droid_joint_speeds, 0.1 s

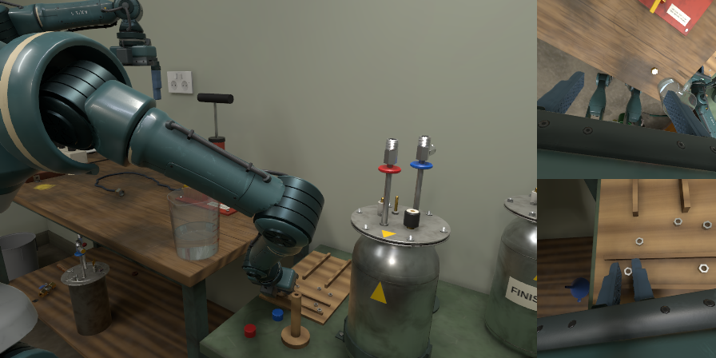R joints 29 60 -77 88 -4 -32 -89, 463 -386 684, 66 -8 -74, -11 -99 1, 16. L joints 118 12 -97 72 -63 98 -120, 483 27 1175, 0 0 -100, 0 -100 0, 110. Torso joints 414. Base. Camera -317 -609 1231, 91 31 -29, 32 -95 0

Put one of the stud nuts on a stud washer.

[0.00, 0.00, 0.00, 0.00, 0.00, 0.01, 0.01, 1.00, 0.00, -0.01, 0.00, -0.01, 0.00, 0.00, 0.00, 0.00, 0.000, 0.000, 0.000, 0.00]
